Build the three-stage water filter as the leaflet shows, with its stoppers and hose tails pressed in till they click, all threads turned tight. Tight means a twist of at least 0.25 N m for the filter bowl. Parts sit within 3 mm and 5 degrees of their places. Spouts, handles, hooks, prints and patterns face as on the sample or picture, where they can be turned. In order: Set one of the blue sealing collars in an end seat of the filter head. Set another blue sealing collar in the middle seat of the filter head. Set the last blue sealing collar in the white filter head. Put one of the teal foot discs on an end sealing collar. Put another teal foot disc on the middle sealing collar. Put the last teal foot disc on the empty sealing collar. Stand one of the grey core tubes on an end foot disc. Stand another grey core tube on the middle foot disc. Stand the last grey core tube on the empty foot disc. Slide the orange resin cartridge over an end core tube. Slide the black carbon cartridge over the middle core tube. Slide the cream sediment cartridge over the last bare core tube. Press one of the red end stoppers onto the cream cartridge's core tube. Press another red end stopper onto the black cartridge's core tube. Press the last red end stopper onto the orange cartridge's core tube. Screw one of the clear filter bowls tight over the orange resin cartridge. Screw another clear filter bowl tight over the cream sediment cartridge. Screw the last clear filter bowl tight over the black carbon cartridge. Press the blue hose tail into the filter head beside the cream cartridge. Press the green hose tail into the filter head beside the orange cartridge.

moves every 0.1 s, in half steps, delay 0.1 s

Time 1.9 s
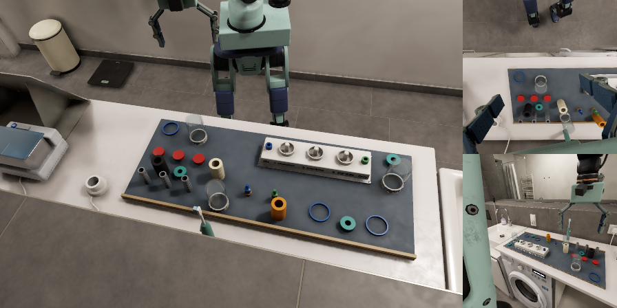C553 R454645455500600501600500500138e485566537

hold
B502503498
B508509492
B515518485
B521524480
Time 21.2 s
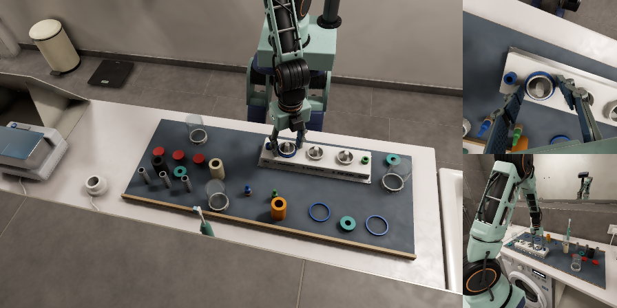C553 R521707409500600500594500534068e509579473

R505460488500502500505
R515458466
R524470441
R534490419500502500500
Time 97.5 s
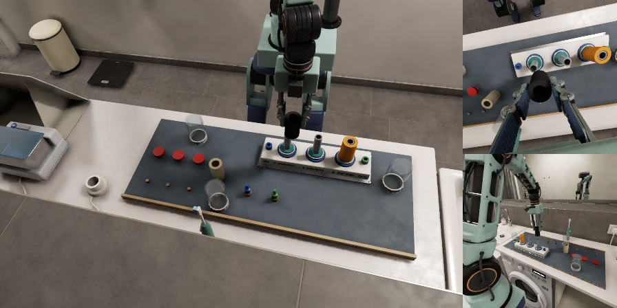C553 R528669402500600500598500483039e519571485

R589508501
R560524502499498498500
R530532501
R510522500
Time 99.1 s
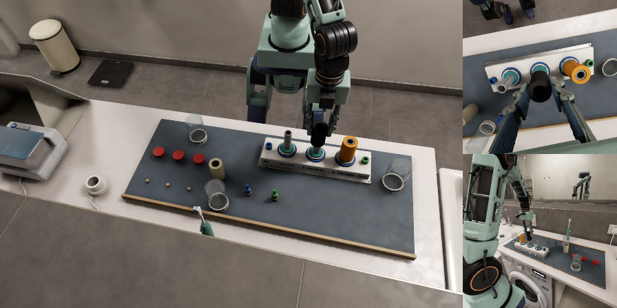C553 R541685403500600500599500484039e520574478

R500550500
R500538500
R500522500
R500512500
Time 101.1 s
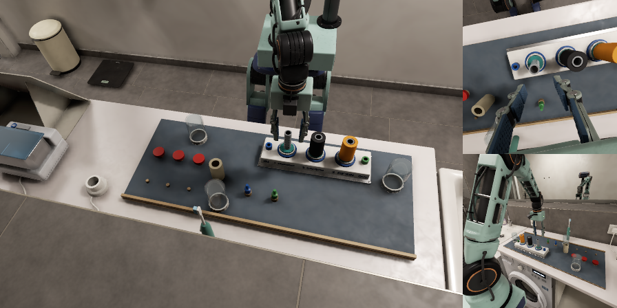C553 R515684400500600500599499484055e512575479

R394518489e454520486
R396516487
R395516486
R398518486
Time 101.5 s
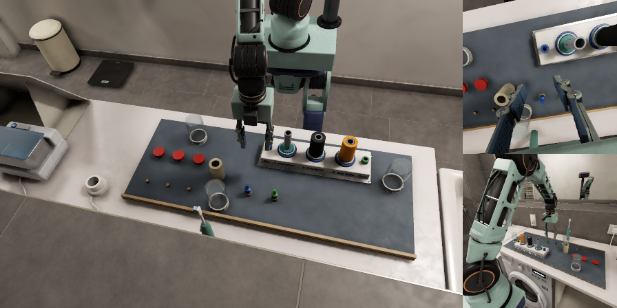C553 R492688397500600500599500483055e502580475

R399520488
R402522488
R415526491
R444526493
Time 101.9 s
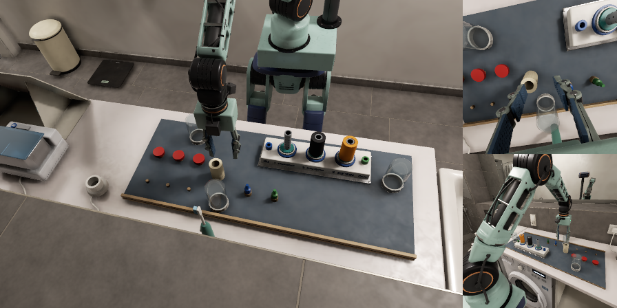C553 R471693394501600500599499483055e492586471

R468520496
hold
hold
hold
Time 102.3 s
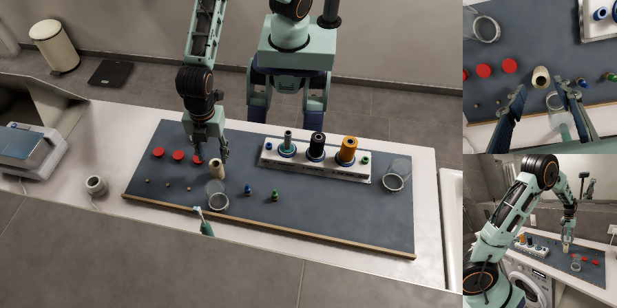C553 R467695394500600500599500483055e490589470

R500500500
R500504500
R502514499
R504526499
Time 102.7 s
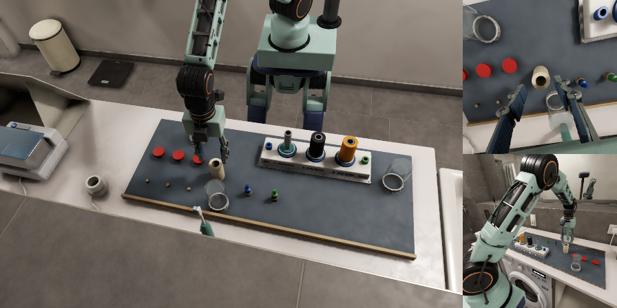C553 R467697394500600500598500483055e490589470

R504538499
R500544500
R498542501
R500532500500502500482
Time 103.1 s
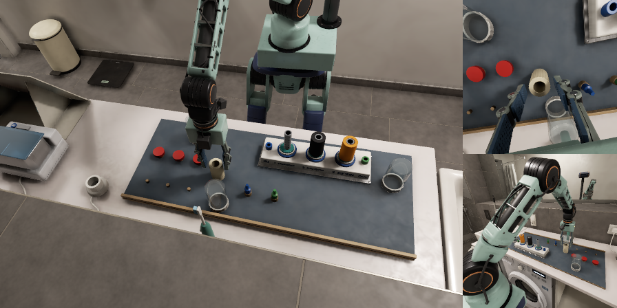C553 R467704394500600500599500483055e489591468

R500520500
R500510500
hold
R500500500498500501497
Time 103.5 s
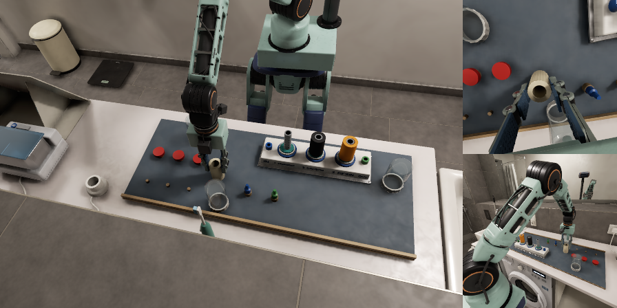C553 R467708394500600500598500482039e488593466

hold
hold
hold
hold
R503484500
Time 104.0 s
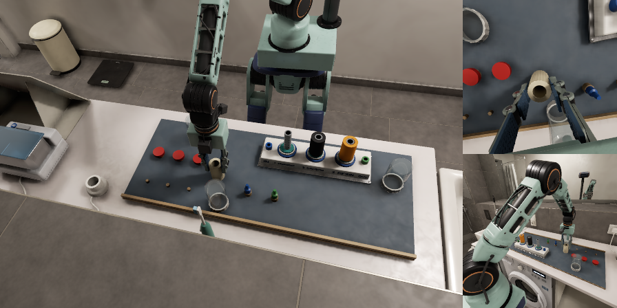C553 R467708394500600500598500482038e488593466

R508464501
R527444508e516472523
R548434513
R564434518502500499500
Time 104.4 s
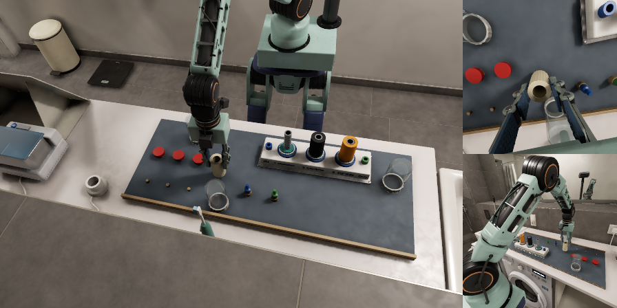C553 R470701394500600499598500482038e490589469

R574440519
R580448520
R584450522
R585450524
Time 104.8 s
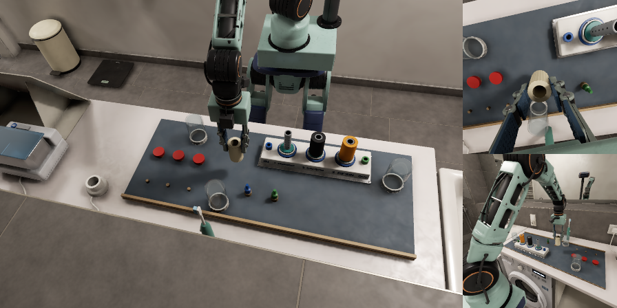C553 R485688398500600500598500482038e500579477

R584452522
R583454520
R584456522
R584466522
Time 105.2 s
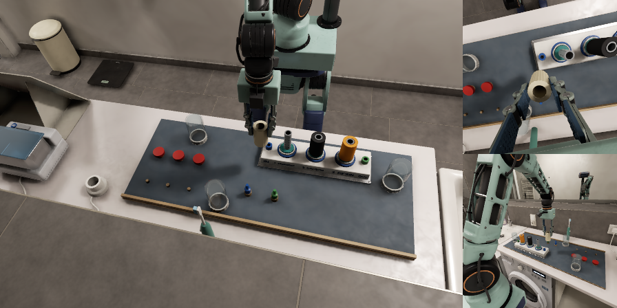C553 R504677403499600500598500482038e511573484

R577478519
R556500514
R530516508
R511516502
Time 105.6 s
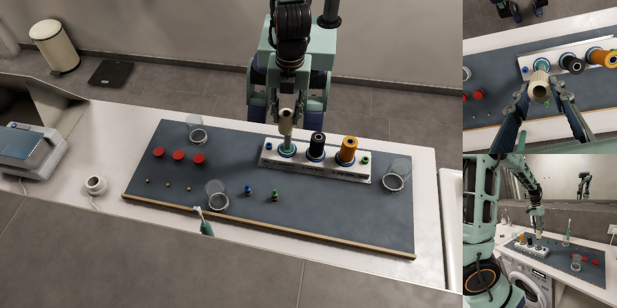C553 R520673408499600500598501482038e518570489

hold
hold
hold
R498502501
R497506502
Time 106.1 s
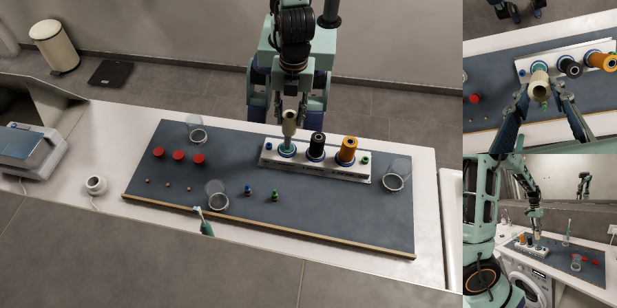C553 R521675408500600500598500482038e518570489

R498510501
R500512500
R500520500
R499528498
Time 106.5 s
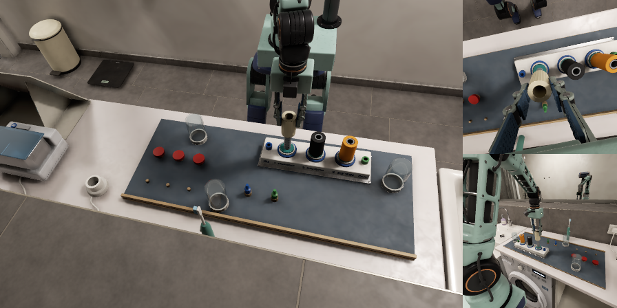C553 R521676408500600500598500482038e518570488

R499540498
R500550500
R500552500e482512478
R500550500
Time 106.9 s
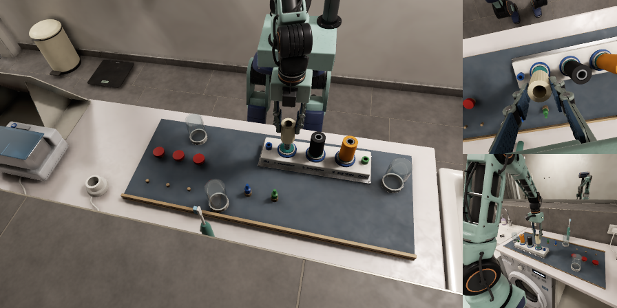C553 R521685408500600500598500482038e516572484

R500538500
R500524500
R501512502
hold
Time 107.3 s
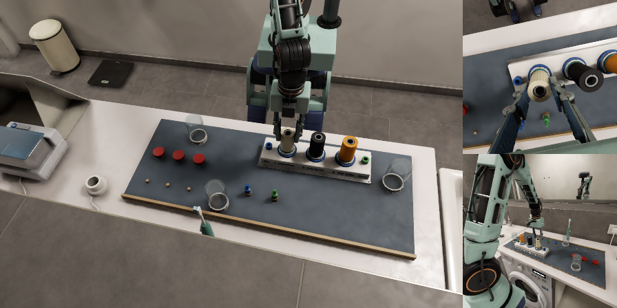C553 R521694408500600500598500482039e513574480

hold
R500502500500498500511
hold
R500500500500500500500
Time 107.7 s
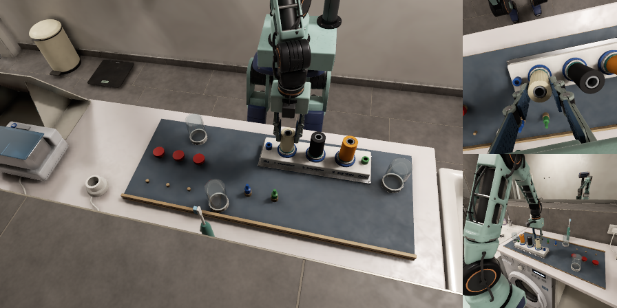C553 R521694408500600500598500483044e513574480

hold
R500488500
R500472500
R496454501
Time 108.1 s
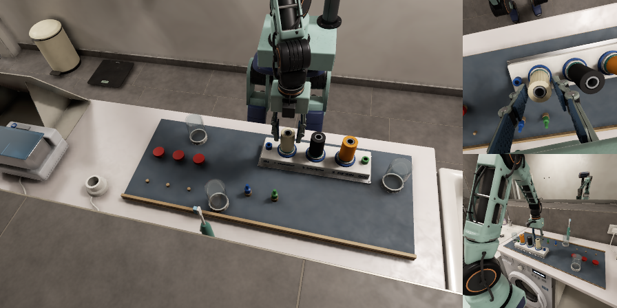C553 R521692408500600500598500482050e514573482

R486442500
R462450502
R431474507
R407498507
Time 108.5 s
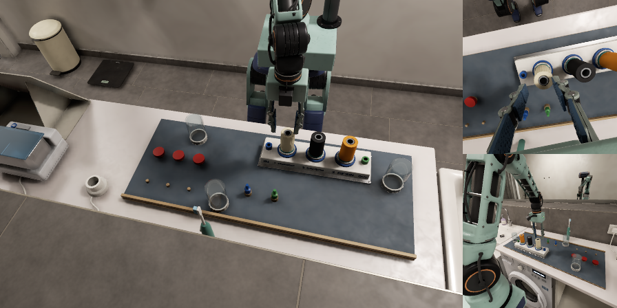C553 R515682409500600500598500482050e514571487

R398512508
R398522508
R400524507
R400524507498502501503e454516493
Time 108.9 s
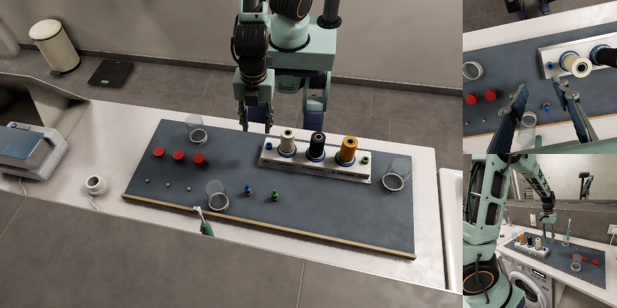C553 R493685410501600500598499482050e507573486

R401526508
R399526510
R401524508501500502500
R401524508
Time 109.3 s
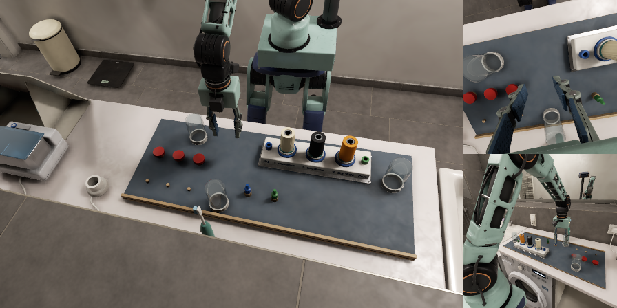C553 R471690412501600499598499482053e496578484

R401524508
R399524510
R401526508
R403526507500502503500
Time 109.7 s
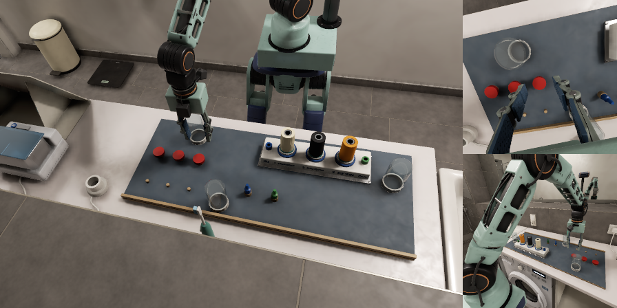C553 R449695414501600500598499482053e485585482

R401526508
R403526507e445548495
R405530508
R421532506
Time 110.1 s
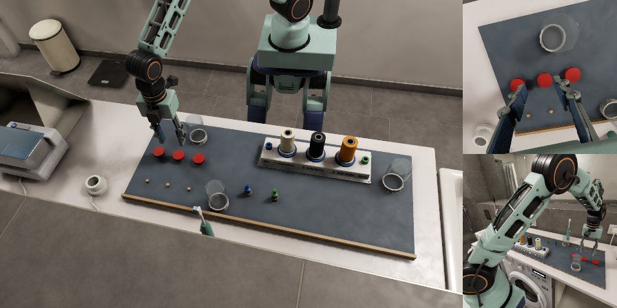C553 R428701416500600500598500481053e473596480

R446530503
R472522502
R490510500
hold
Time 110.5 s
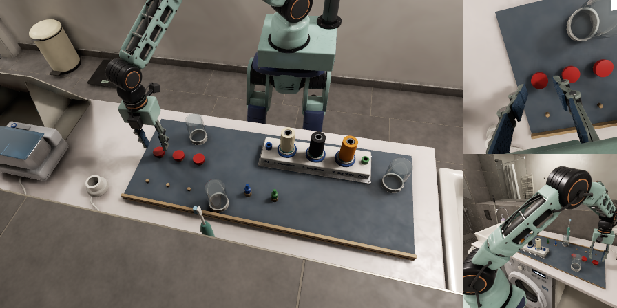C553 R418707416500600500598500481053e469601479

hold
hold
R502512499
R502526499
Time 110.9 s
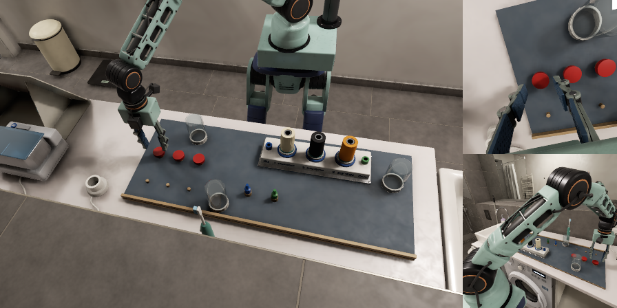C553 R418707416500600500598500481053e469601479

R502534499
R500530500500500500473
R500520500
R500510500
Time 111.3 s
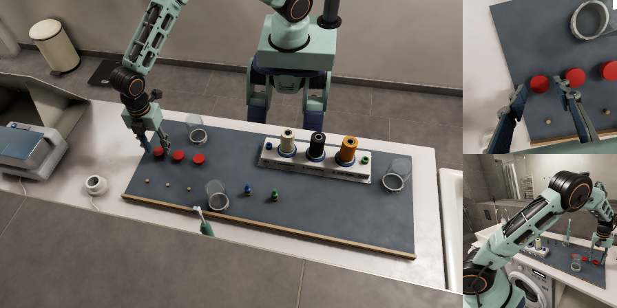C553 R418714416500600500598500481048e467604477

hold
hold
hold
hold
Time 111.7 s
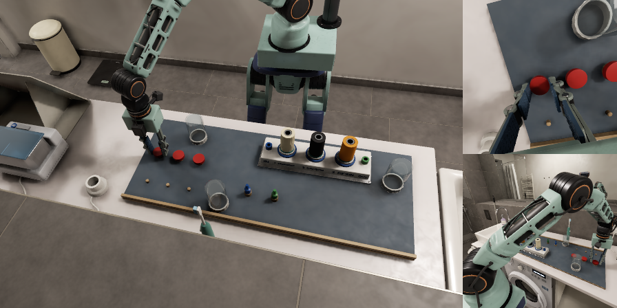C553 R418714416500600500598500481036e467604477

R501486502
R507472500
R534460496
R564456494
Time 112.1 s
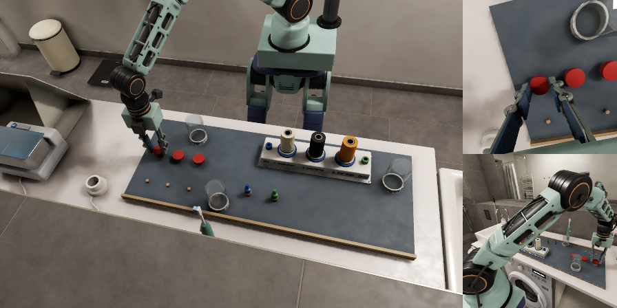C553 R418711416500600500598500481036e468602478

R586456494
R597462493
R602466489
R602468489
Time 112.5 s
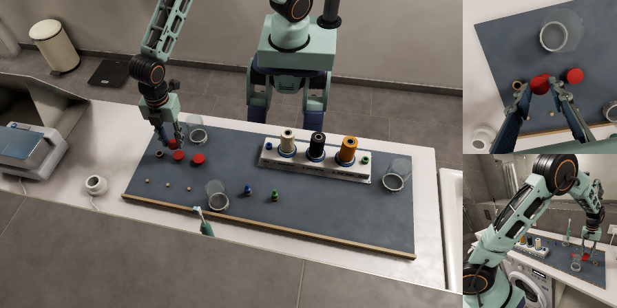C553 R438701415499600499598501481036e482588480

R605468490e548462513
R605468493
R602468492500498497500
R605468490
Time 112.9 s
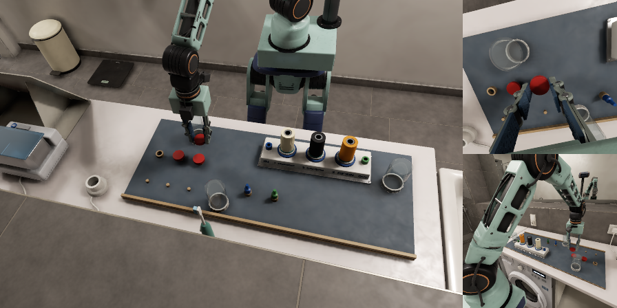C553 R461694413499600500598501481036e494579483

R604468491
R604468491
R604468491
R602470492
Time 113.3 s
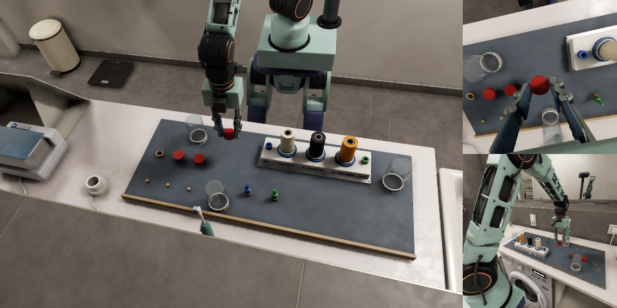C553 R484687411499600500598501482036e505574486

R604470491
R606470491
R604474491
R597484493500498497500
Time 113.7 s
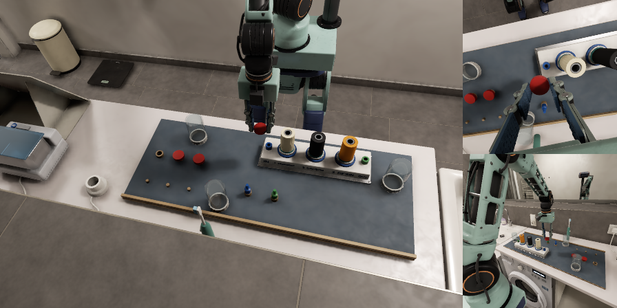C553 R504681409499600500598501482036e513571487

R576500493
R545514495
R520514498
hold
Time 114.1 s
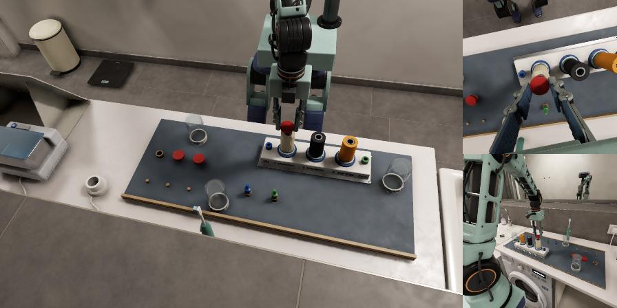C553 R521681408500600500598500482036e517571486

R500500500
hold
hold
R498504501
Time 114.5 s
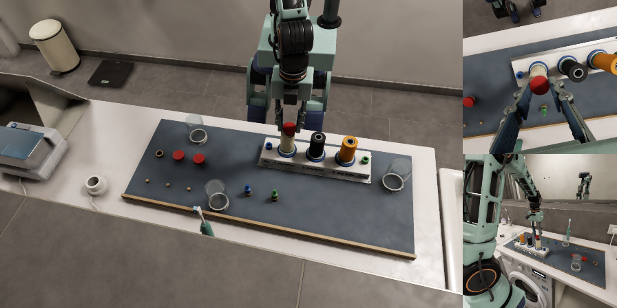C553 R521681408500600500598500482036e517571486

R497508502
R497510502
R498510501
R500512500
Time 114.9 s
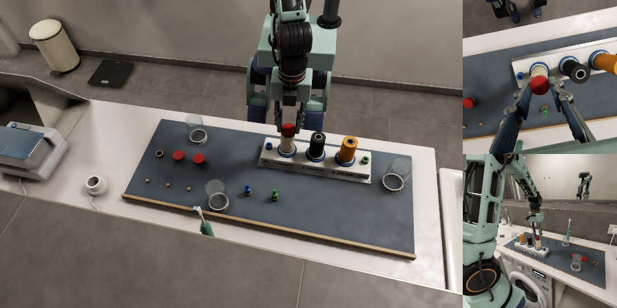C553 R521683408500600500598500482036e516571485

R500514500e490504492
R500510500
hold
hold
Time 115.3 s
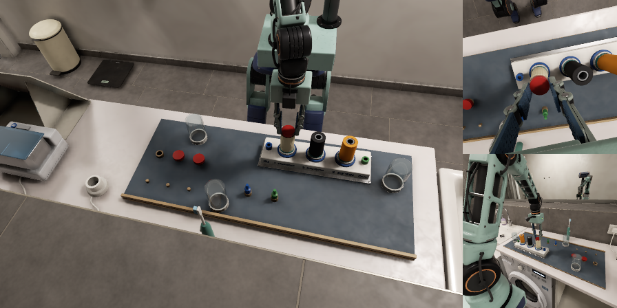C553 R521685408500600500598500482036e515572484

R502508499
R502514499
R502520499
R502526499
R500530497
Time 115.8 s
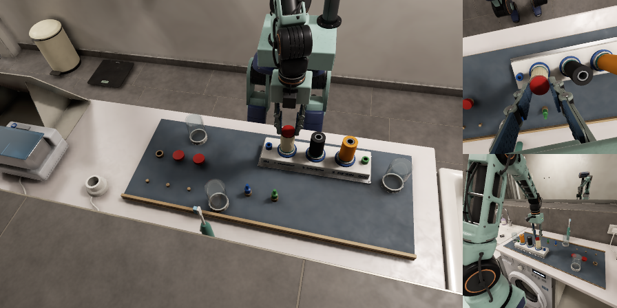C553 R521685408500600500598500482036e515572484

R500532497
hold
R500534497
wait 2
R500518497
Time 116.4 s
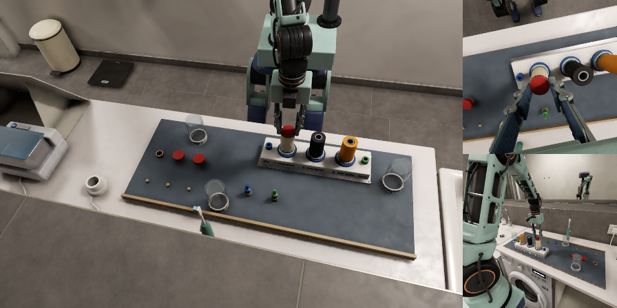C553 R521685408500600500598500483036e515572484

R500504497500500500511
R500500497
hold
hold
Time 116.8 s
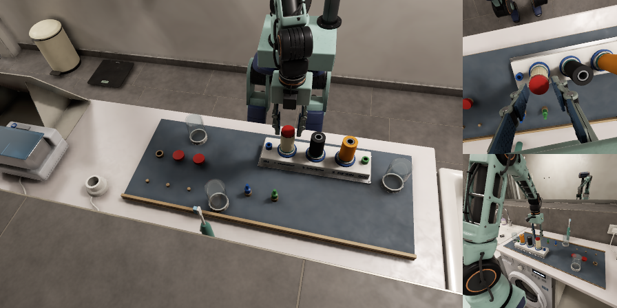C553 R521686408500600500598500483047e515572484

R500496500
R498482501
R491466501500500500505
R465468502
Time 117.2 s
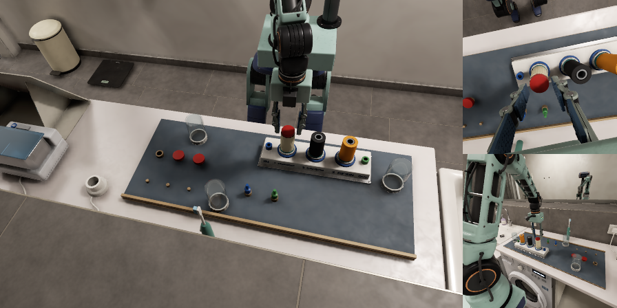C553 R520681408500600500598500482048e516571486

R438480502
R413498505
R403514504
R400526504
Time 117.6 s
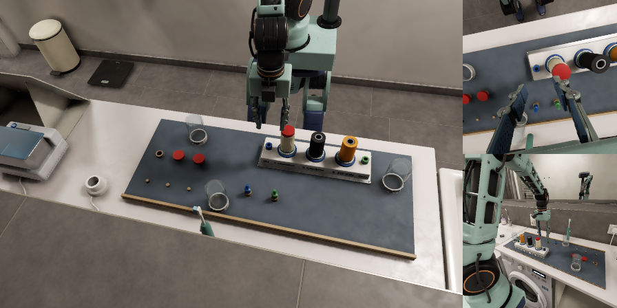C553 R503680409500600500598500483052e512571487

R397530503
R400530504
R401532506e449522487
R400532507e446524489
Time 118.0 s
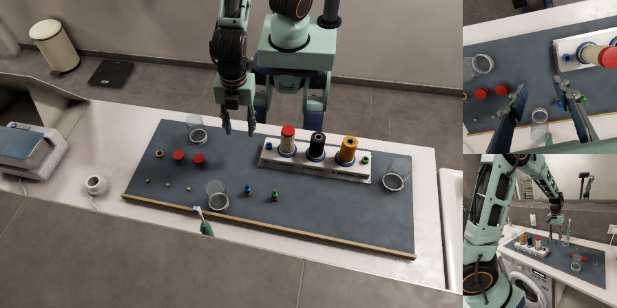C553 R484686410501600500598499483052e505574485

R399530505
R401530506
R403532504
R403532504
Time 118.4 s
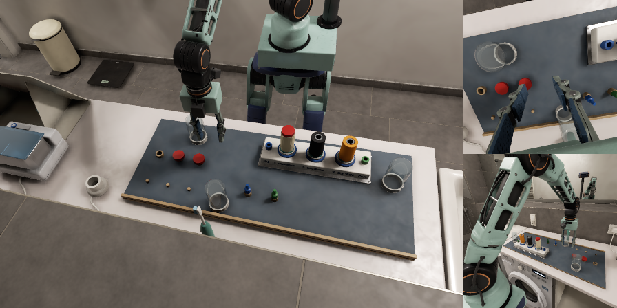C553 R462693411501600500598499483052e493580482

R403532504
R406538505
R415542504
R439542504
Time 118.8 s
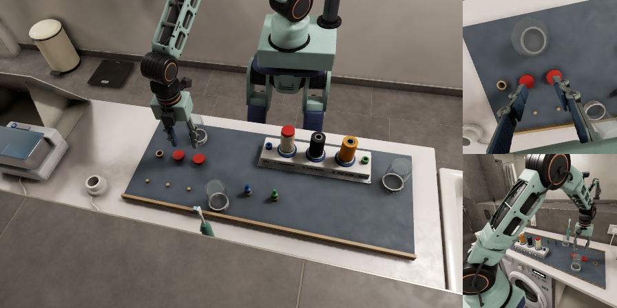C553 R441701412501600500598499483052e482588479

R467536501
R488520501
R497506500
hold
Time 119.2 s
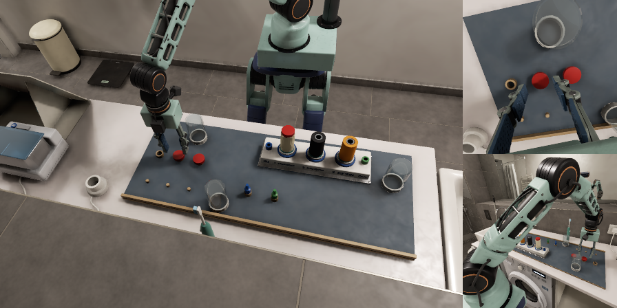C553 R434707412501600500598499483052e476594477

R500498500501500502500
R500500500
hold
R500502500
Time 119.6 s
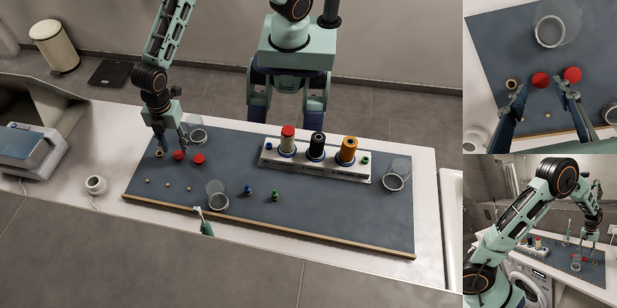C553 R434707412500600500598500483052e476594477

R502514499
R503528498
R502534499
R500532500500500500474e486514498
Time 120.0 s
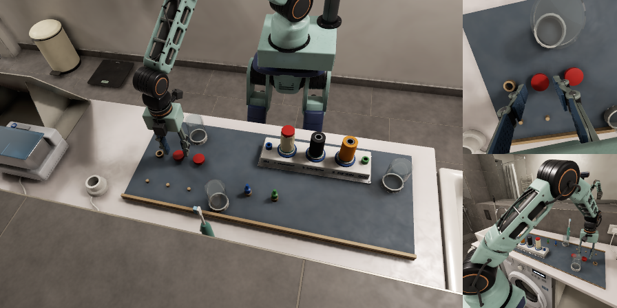C553 R435712412500600500598500483052e475596475

R501522502
R500508500
R502502499
hold
